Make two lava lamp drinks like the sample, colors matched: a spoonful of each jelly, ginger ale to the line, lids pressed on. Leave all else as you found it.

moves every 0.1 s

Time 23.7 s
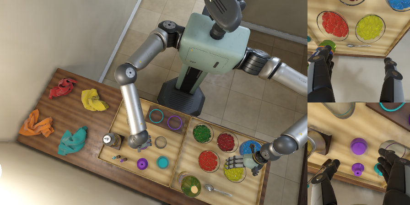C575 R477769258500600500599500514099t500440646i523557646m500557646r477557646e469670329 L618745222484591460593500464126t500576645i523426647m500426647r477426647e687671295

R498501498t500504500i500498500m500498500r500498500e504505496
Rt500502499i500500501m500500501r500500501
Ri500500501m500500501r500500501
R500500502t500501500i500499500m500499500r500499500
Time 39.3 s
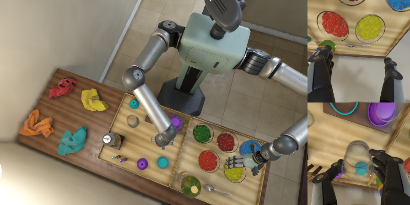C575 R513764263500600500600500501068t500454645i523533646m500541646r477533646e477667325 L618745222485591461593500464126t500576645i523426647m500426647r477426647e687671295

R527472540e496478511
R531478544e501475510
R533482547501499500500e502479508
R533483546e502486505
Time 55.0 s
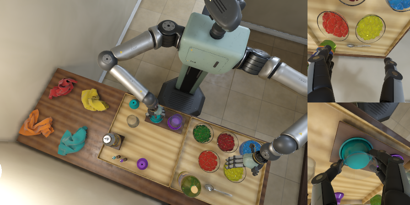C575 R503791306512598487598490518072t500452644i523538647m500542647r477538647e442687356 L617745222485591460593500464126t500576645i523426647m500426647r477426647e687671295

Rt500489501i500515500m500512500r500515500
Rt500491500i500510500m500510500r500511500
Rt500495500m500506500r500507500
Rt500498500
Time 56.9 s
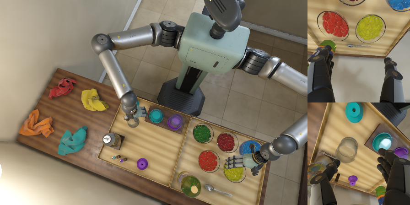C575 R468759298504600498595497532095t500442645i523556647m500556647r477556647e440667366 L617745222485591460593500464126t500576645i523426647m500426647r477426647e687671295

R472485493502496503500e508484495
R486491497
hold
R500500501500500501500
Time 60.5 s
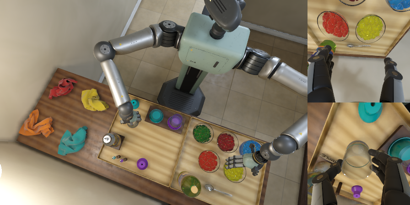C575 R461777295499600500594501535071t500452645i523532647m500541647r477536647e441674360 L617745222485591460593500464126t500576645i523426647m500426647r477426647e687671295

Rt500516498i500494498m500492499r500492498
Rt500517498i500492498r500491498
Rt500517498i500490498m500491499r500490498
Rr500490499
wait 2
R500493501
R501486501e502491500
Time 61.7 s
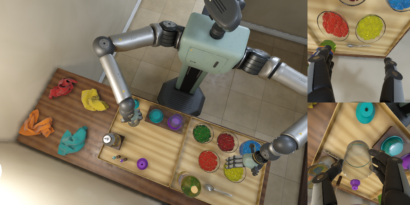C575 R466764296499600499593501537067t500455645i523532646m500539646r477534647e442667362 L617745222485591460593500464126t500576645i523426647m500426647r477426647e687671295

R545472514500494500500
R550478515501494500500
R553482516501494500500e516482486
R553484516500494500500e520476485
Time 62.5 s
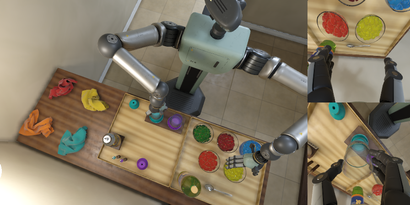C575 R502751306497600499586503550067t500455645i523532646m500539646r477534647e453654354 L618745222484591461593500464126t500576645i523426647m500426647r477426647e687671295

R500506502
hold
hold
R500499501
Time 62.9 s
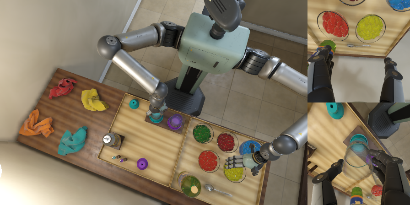C575 R503753306499600499586502551067t500455645i523532646m500539646r477534647e453655353 L617745222485591461593500464126t500576645i523426647m500426647r477426647e687671295

R500500501
R499504502
R498509503500500499500
R497514504
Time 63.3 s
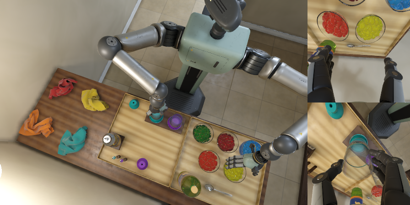C575 R503755306499600499586502551067t500455645i523532646m500539646r477534647e452656353 L618745222484591460593500464126t500576645i523426647m500426647r477426647e687671295

R497517504499500498500
R498517503
R499514502
R499510502
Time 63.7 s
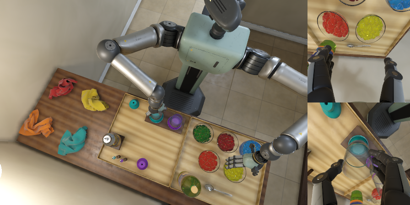C575 R502763307501600499586500551067t500455645i523532646m500539646r477534647e450661352 L617745222485591460593500464126t500576645i523426647m500426647r477426647e687671295

R500506501t500512499i500492499m500493500r500493499
Rt500504500i500497500m500498500r500498500
Rt500499500i500501500m500501500r500501500
hold
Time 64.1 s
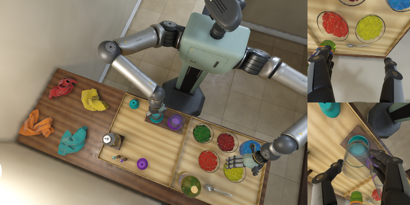C575 R502764307501600498586500551070t500453645i523533646m500541646r477535647e450662352 L618745222484591460593500464126t500576645i523426647m500426647r477426647e687671295

Rt500499500i500501500m500501500r500501500
Ri500501500m500501500r500501500
Rt500497500i500503500m500503500r500503500
Rt500493500i500510500m500507500r500509500
Rt500490500i500516500m500509500r500516500
Rt500490500i500517500m500511500r500516500
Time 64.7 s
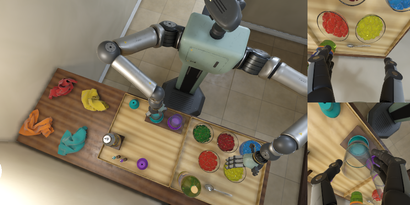C575 R502764307501600498586500551078t500449645i523539647m500545647r477541647e450662352 L617745222485591461593500464126t500576645i523426647m500426647r477426647e687671295

Rt500494500m500507500
Rt500498500
Rt500501500r500501500
Rt500502500m500501500
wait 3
Li500498499r500498499
Li500491496r500491496
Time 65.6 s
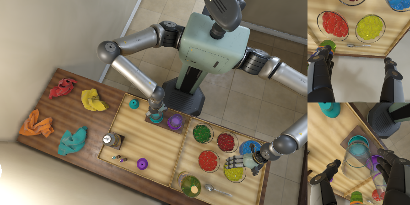C575 R502764307501600498586500551092t500444645i523553647m500554647r477554647e450662352 L617745222484591460593500464126t500576645i523426646m500426647r477426646e687671295

Li500483491r500483491
Li500481489r500481489
Li500480487r500480487
Li500486490r500486490
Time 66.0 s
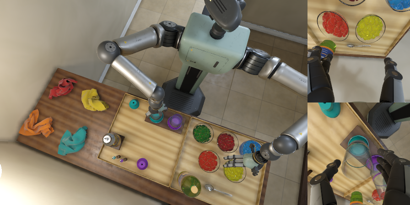C575 R502764307501600498586500551092t500444645i523553647m500554647r477554647e450662352 L617745222484591460593500464126t500576645i523409638m500426647r477409638e687671295

hold
hold
Lr500498498
R499496502 L499499501500498500500t500496500m500504500r500498498
R499490501e502492502 L498498499502494500500t500493500m500507500
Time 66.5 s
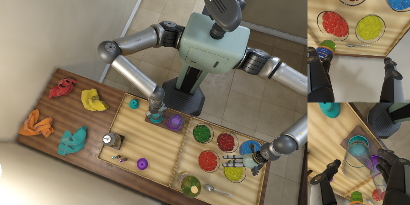C575 R502764307501600498586500551092t500444645i523553647m500554647r477554647e450662352 L617745222485591460594500465126t500575645i523399631m500427647r477399631e687671295

R497481502499500499500 L498498497503489501500t500490500i500498498m500510500
R492472503497500498500 L497499495505483501500t500490500m500510500
R481470505493500495500t500497500i500504500m500504500r500504500 L496499495506479501500t500491500m500510500r500498498
R466475508487499492500t500493500i500508500m500507500r500507500e466506567 L495497494506478502500t500492500m500510500
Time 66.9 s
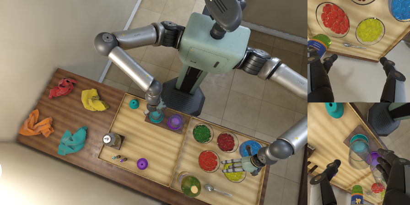C575 R499754307504600493586500551093t500444645i523554647m500554647r477554647e446658363 L617745219492593465599504488106t500563646i523400631m500440647r477399631e680667290

R456481511483499489500t500490500i500510500m500510500r500510500e462522585 L495497494506478502500t500494500m500511500
R455485511482499488500t500488500i500511500m500511500r500511500e467538589 L495498496506480501500t500494500m500511500
R456487511482499488500t500488500i500511500m500511500r500511500 L497498495506481501500t500494499m500511498
R455487510482499489500t500490501i500510500m500510500r500510500 L498500494505481501500t500493499m500511494
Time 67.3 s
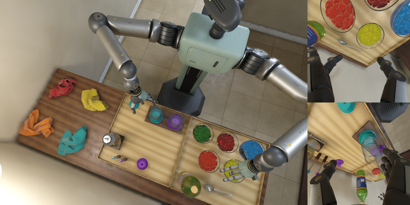C575 R480747312521592468585499553118t500432645i523568647m500568647r477568647e433673401 L615745217500596472598505519086t500556646i523400631m500453646r477400631e670665284

R454486509481499488500t500493500 L498500493505480502500t500492499m500511489e474492488
R453486510481499488500i500503500r500503500 L499499493506480502500t500491500m500511487e472489489
R449486511480499487500 L499498492506478502500t500491497m500510490e471493488
R453487511481499488500 L498499492507477502500t500491494m500509494e469497488
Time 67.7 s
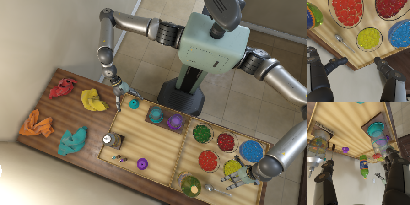C575 R460740315537574444584499555126t500425645i523574647m500574647r477574647e437698430 L614744214505598482587505549062t500547645i523400631m500468633r477400631e659661280

R465490508485499491500 L498500492507477502500t500491490m500503497e467496489
R478493505490499495500 L498499492506479501500t500491488m500502499
R492497502496500498500 L500499494504485501500t500490489m500502500
R500499501 L501500497502491501500t500490493
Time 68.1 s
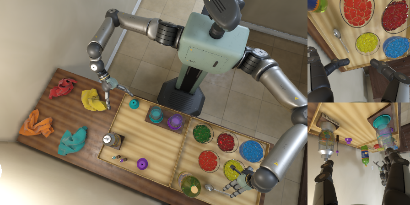C575 R449737318544561434583500556126t500424645i523574647m500574647r477574647e441706437 L612745211507600493569500573045t500535632i523400631m500472631r477400631e648661277

L502500500501496501500t500495501i500499499m500508498r500498498
L502499501500499500500t500505504i500498498m500501500
Lt500503499
Lt500499498r500497497
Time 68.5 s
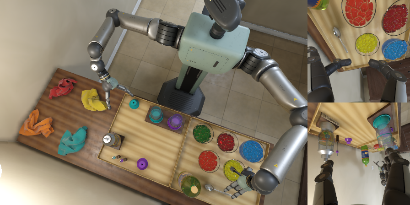C575 R450737318544561434583500555126t500424645i523574647m500574647r477574647e441706437 L612745210507600494566500575040t500533632i523400632m500475630r477401632e647661276

Lt500497497
hold
R502498500 L503500502t500497499
R503498500 L503499502i500496496r500496496
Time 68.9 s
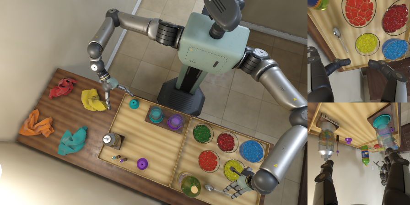C575 R449737317544561434583500555126t500424645i523574647m500574647r477574647e441706437 L612745210507600494566500575039t500530629i523400632m500474631r477401632e647661276

hold
hold
Lt500499500i500497498
hold
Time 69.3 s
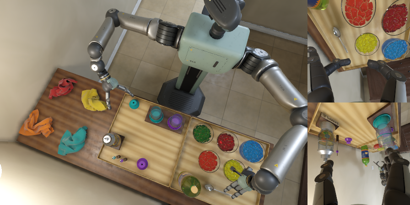C575 R450737317544561434583500555126t500424645i523574647m500574647r477574647e441706437 L613744210507600494566500575037t500529629i523399631m500474631r477401632e647661276

B499504498
B498513493
B496523486
B494534481
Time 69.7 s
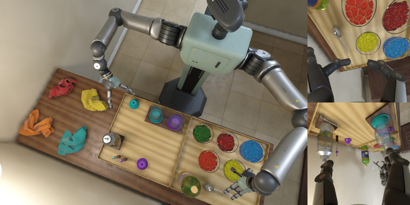C575 R454738320542561433585499553126t500424645i523574647m500574647r477574647e447706439 L613744208507600494568500573037t500528629i523397629m500474631r477401632e650661274

B492544476
B491552471
B490556468
B489562465
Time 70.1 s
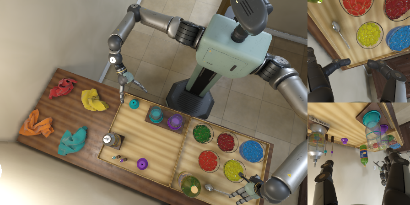C575 R472737326536561429589500545126t500424645i523574647m500574647r477574647e472706445 L621745201506600493574500567037t500528629i523397629m500474631r477401632e661661264

B489564463
B490565462
B490566462
B489564463
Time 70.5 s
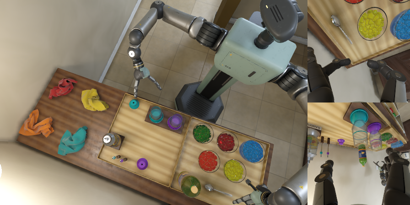C575 R492737332528561426594500535126t500424645i523574647m500574647r477574647e507706450 L626744191505600493582500558037t500528629i523397629m500474631r477401632e673661249

B490560466
B491554469
B492548473
B493538478
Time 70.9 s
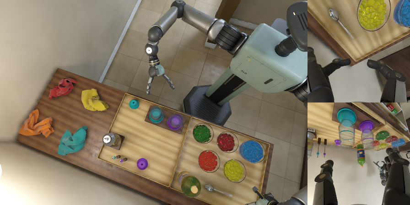C575 R510737335521561424596500526126t500424645i523574647m500574647r477574647e536706452 L631745182504600492586500550037t500528629i523397629m500474631r477401632e683661235

B495528484
B497517490
B498507496
hold
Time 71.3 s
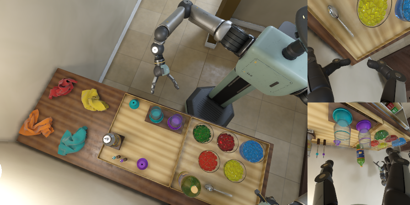C575 R515737335519561423597500524126t500424645i523574647m500574647r477574647e547706451 L632745180504600492588500548037t500528629i523397629m500474631r477401632e686661230

hold
hold
hold
hold
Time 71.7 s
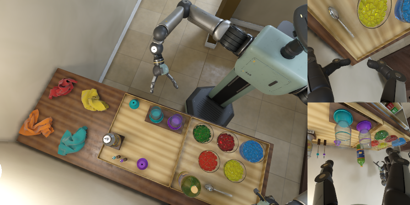C575 R514737336519561423597500524126t500424645i523574647m500574647r477574647e547706452 L631744180504600492588500548037t500528629i523397629m500474631r477401632e686661231

hold
hold
hold
L498507500500496501500
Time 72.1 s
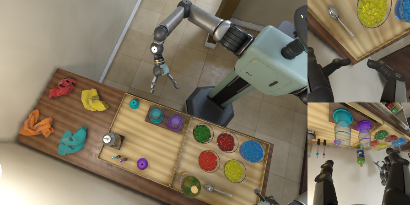C575 R515737336519561423597500524126t500424645i523574647m500574647r477574647e547706451 L631745180504600492587500549037t500528629i523397629m500474631r477401632e686661230

L494518498500491502500
L489533494500484503500
L484544492500478503500
L482550492500476504500
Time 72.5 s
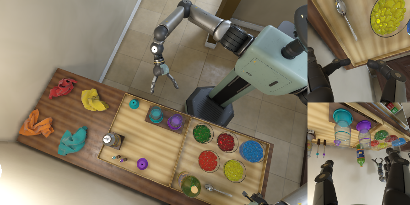C575 R515737336519561423597500524126t500424645i523574647m500574647r477574647e547706451 L625760178502600494571503570037t500528629i523397629m500474631r477401632e680670228

L481550492499475505500
L483550492499475505500
L484547493499476504500
L487535494499482503500
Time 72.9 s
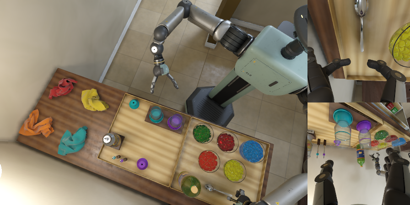C575 R515737336519561423597500524126t500424645i523574647m500574647r477574647e547706451 L617781174499600494542506591037t500528629i523397629m500474631r477401632e671686228

L491524497499488503500
L497511499500494502500
hold
hold
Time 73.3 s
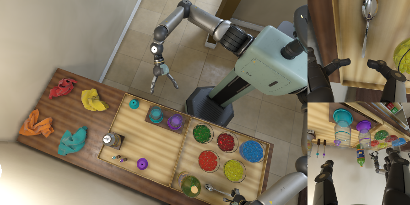C575 R515737336519561423597500524126t500424645i523574647m500574647r477574647e547706452 L615786174498600494534507594037t500528629i523397629m500474631r477401632e667692229

hold
L501499500
hold
L502502501t500503500m500496500
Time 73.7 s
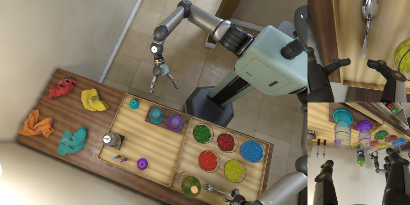C575 R515737336519561423597500524126t500424645i523574647m500574647r477574647e547706451 L615786174498600493535507594037t500528629i523397629m500474631r477401632e666692229

L502507501e498502501
Re498499498 L502515502t500503500e495507502
L502522502
L501524501
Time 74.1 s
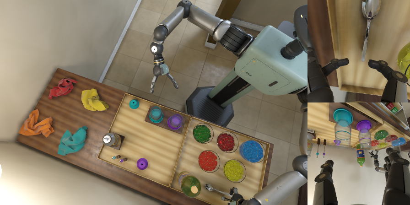C575 R515737336519561423597500524126t500424645i523574647m500574647r477574647e547706451 L615794174498600494534507594043t500531629i523397629m500470631r477401632e665694230

L502525502
L501517501499501501500
L502514501
L502511501
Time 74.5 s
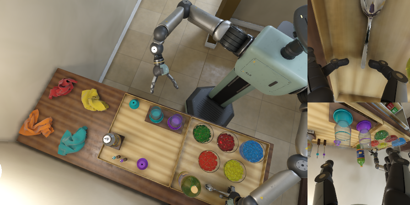C575 R514737336519561423597500524126t500424645i523574647m500574647r477574647e547706451 L615801174497600493535507593044t500531629i523397629m500470631r477401632e664700230

L502511501
L502511500
L501508500r500498498
L501505502r500498498
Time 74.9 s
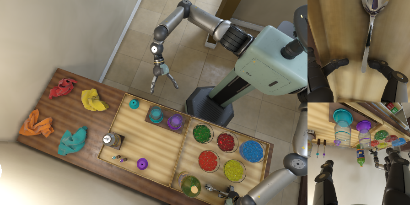C575 R515737336519561423597500524126t500424645i523574647m500574647r477574647e547706451 L615805174497600493535508593044t500532628i523397629m500470631r477399631e662703232

Lr500498498
Lr500497498
Lr500497497
Lt500501502
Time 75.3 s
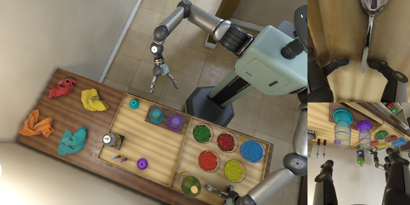C575 R515737336519561423597500524126t500424645i523574647m500574647r477574647e547706451 L615805174497600493535507593043t500531627i523397629m500470631r477397629e662703232

Lt500497502m500504500r500499499
Lt500495502m500505500
Lm500505500r500501501
Lm500505500
